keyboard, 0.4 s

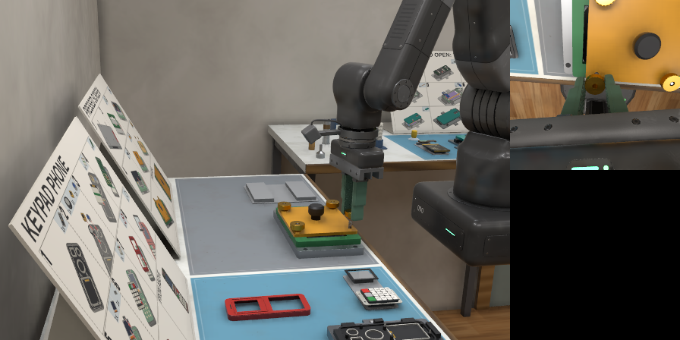R 181 358 1009, 0 100 0, -34 0 94, 25. Base. Camera 424, 0 27 96, 100 -2 0

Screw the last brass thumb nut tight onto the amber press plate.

> a1 f1 w1 x8
